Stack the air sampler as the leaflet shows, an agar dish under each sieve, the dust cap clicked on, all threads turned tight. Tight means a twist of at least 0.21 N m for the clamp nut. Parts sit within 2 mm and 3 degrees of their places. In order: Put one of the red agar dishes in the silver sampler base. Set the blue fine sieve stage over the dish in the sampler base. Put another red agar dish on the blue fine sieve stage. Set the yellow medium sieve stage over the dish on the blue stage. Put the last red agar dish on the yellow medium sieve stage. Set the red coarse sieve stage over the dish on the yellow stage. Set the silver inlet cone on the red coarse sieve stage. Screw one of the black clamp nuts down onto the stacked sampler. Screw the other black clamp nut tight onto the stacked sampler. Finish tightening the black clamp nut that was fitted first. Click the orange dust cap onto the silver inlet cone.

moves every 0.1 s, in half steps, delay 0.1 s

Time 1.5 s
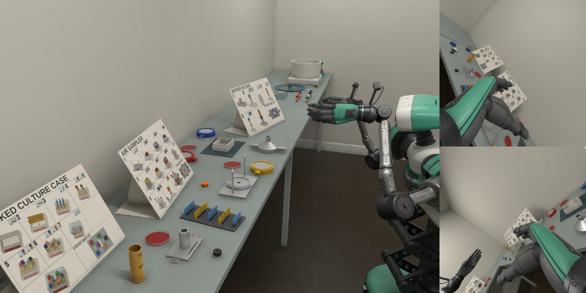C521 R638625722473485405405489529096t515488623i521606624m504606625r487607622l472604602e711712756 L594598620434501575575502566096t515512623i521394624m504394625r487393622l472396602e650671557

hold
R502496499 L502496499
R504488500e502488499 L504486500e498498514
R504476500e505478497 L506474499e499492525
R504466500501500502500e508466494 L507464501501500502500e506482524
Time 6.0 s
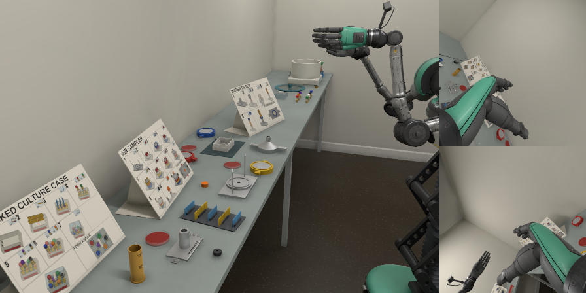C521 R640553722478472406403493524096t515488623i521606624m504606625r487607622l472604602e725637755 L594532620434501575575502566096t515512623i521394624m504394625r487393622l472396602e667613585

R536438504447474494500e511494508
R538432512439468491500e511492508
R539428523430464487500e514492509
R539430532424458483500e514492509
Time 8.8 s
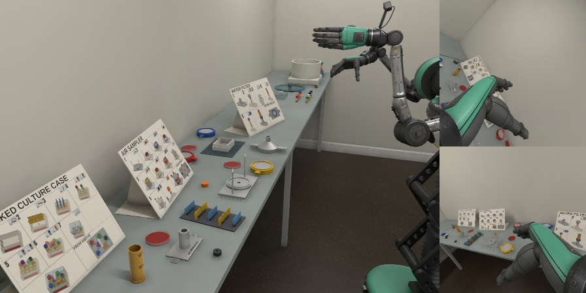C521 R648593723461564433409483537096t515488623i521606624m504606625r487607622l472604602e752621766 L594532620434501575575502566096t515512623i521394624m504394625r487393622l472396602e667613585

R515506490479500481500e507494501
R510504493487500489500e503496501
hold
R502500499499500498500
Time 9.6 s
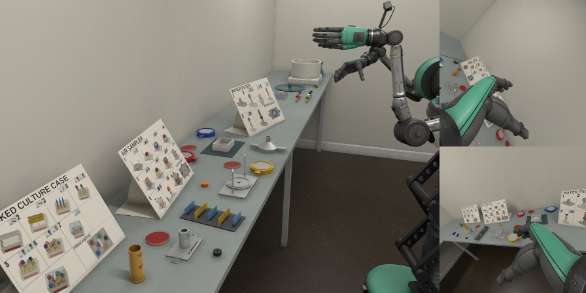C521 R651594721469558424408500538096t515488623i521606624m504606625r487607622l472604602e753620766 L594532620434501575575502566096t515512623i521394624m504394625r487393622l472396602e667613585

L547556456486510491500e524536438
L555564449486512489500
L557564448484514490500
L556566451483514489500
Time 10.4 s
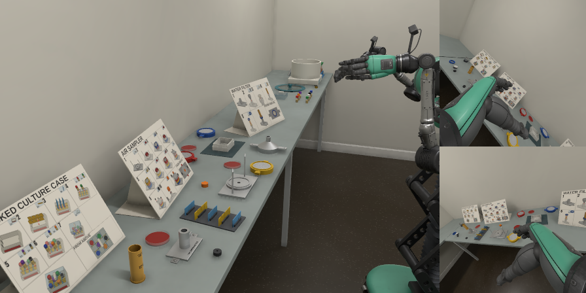C521 R651594721469558424408500538096t515488623i521606624m504606625r487607622l472604602e753620766 L619561599451528582586504550096t515512623i521394624m504394625r487393622l472396602e683632562

L555566449483512489500
L556568451483514489500
L556568451483514489500
L555568449483514489500e569528460
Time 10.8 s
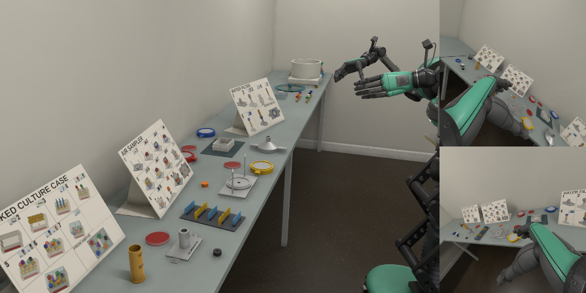C521 R651594721469558424408500538096t515488623i521606624m504606625r487607622l472604602e753620766 L631576588461542582591503542096t515512623i521394624m504394625r487393622l472396602e693640556

L557568448483514489500e584522445
L556564451483512489500e583518452
L546554458486510491500e570514466
L534540469490508494500e559508474
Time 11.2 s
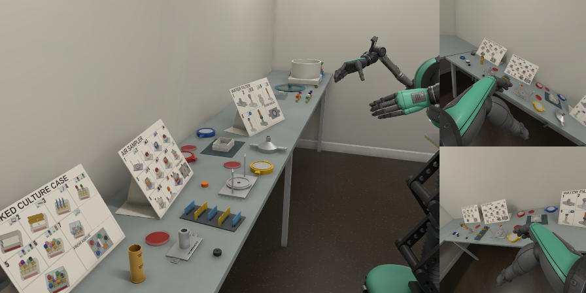C521 R651594721469558424408500538096t515488623i521606624m504606625r487607622l472604602e753620766 L642589579470553580594501534096t515512623i521394624m504394625r487393622l472396602e707644548

L520526483493506495500e537504485
L509514491
R498500501 L503506496
hold
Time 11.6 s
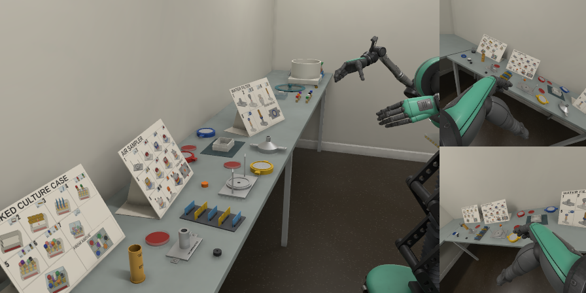C521 R651594721469558424408500538096t515488623i521606624m504606625r487607622l472604602e753620766 L646594575474557578595500531096t515512623i521394624m504394625r487393622l472396602e715645545

hold
hold
E505508
E518531
E536564
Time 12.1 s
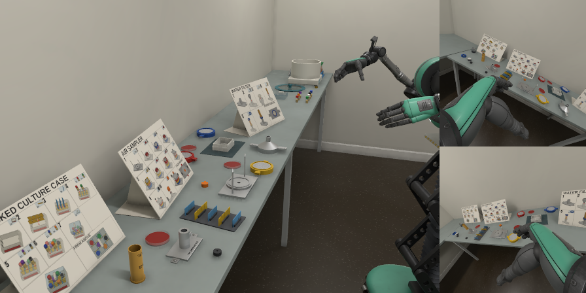C521 R651594721469558424408500538096t515488623i521606624m504606625r487607622l472604602e753620766 L646594575474557578595500531096t515512623i521394624m504394625r487393622l472396602e715645545

E555597
E568619
E572625
E565614
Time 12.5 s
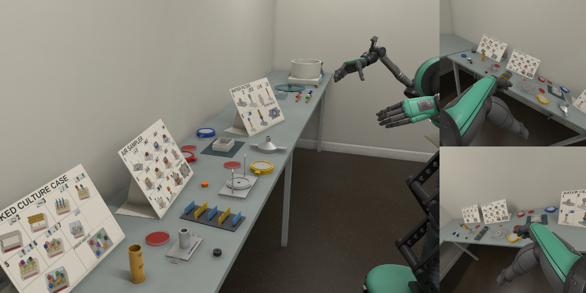C521 R651594721469558424408500538096t515488623i521606624m504606625r487607622l472604602e753620766 L646594575474557578595500531096t515512623i521394624m504394625r487393622l472396602e715645545

E550587
hold
hold
hold
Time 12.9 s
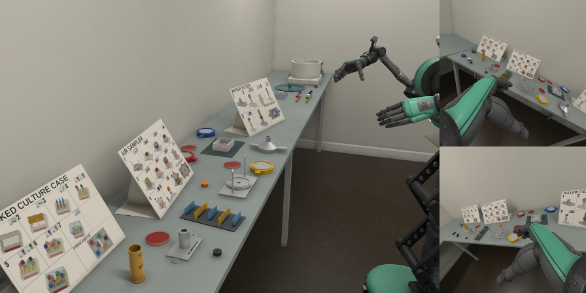C521 R651594721469558424408500538096t515488623i521606624m504606625r487607622l472604602e753620766 L646594575474557578595500531096t515512623i521394624m504394625r487393622l472396602e715645545

hold
hold
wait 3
B503498498
B508496496
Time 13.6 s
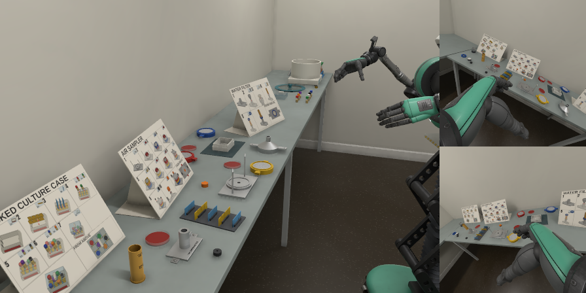C521 R651594721468558425408500538096t515488623i521606624m504606625r487607622l472604602e753620766 L645594575474556578595500531096t515512623i521394624m504394625r487393622l472396602e715645545

L498500502 B514493493
B519490490
B524487488
B529485486
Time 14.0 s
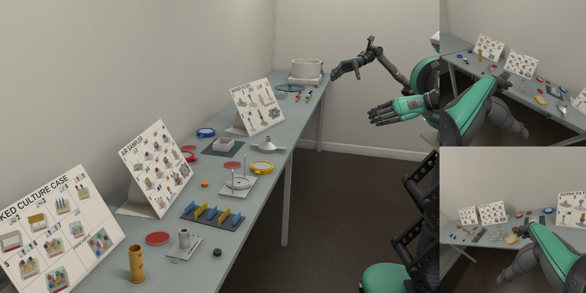C521 R647594727467558425409500541096t515488623i521606624m504606625r487607622l472604602e751620768 L638594581476556579596500529096t515512623i521394624m504394625r487393622l472396602e708645549

B533483484
B536481482
B538480480
B541478478
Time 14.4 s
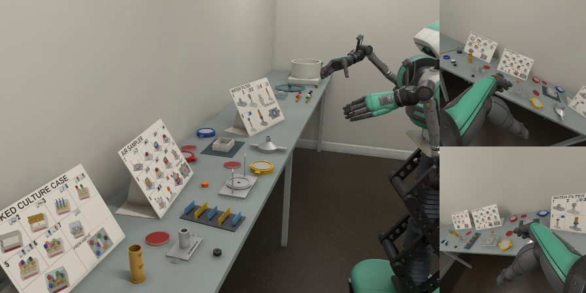C521 R637594740463558427411500545096t515488623i521606624m504606625r487607622l472604602e743620776 L621594595480556580597500524096t515512623i521394624m504394625r487393622l472396602e691645558

B544477477
B546476477
B546475476
B547474476
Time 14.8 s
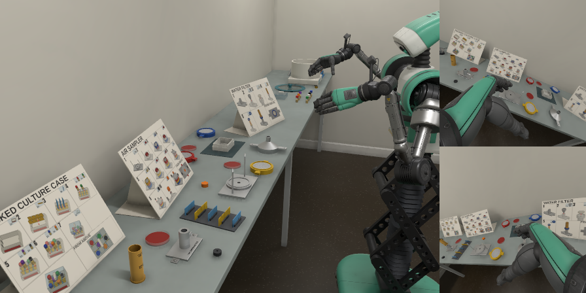C521 R625594758458558430414500551096t515488623i521606624m504606625r487607622l472604602e734620786 L599594614486557581598500517096t515512623i521394624m504394625r487393622l472396602e667645573

B547475476
B546476477
B544476477
B542477478
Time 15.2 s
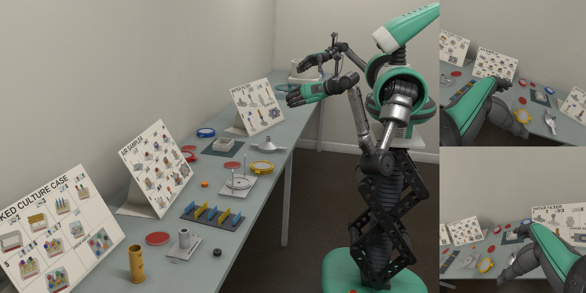C521 R614594778453558433418500557096t515488623i521606624m504606625r487607622l472604602e725620798 L578594637492557582599500510096t515512623i521394624m504394625r487393622l472396602e643645590

B540479479
B537481481
B533482483
B529484485
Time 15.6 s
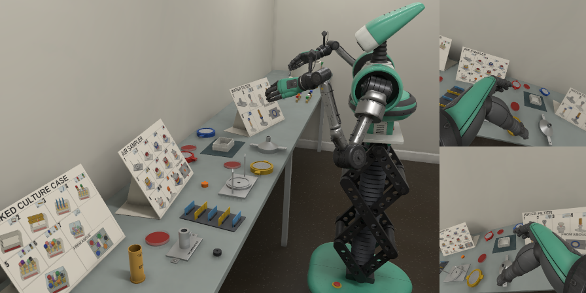C521 R606595796449558436421500562096t515488623i521606624m504606625r487607622l472604602e717620809 L561594657497557582600500504096t515512623i521394624m504394625r487393622l472396602e623645607

B525487487
B521490490
B516492492
B510495495
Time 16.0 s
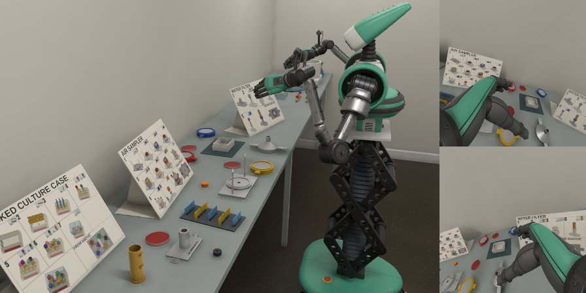C521 R602595806447558438424500565096t515488623i521606624m504606625r487607622l472604602e713620817 L552594669500557582600500501096t515512623i521394624m504394625r487393622l472396602e610645618

B505498498
hold
hold
hold
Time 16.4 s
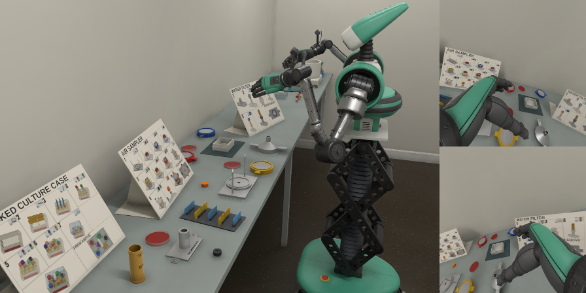C521 R601594808447558438424500565096t515488623i521606624m504606625r487607622l472604602e712620818 L550594671500557582600500500096t515512623i521394624m504394625r487393622l472396602e607645621

hold
hold
hold
Li499500500m500510500r500504501
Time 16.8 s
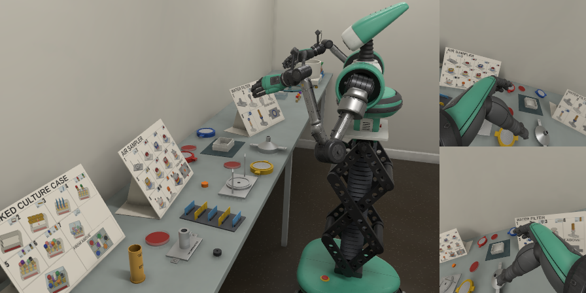C521 R601594808447558438424500565096t515488623i521606624m504606625r487607622l472604602e712620818 L550594671500557582600500500096t515512623i521394624m504394625r487393622l472396602e607645620

Li497500500m500534493r500524499l501512505
Li495500500m501554471r501558481l504543504
Li495500500m502547457r502558455l507562480
Lm502525463r502535452l505548456
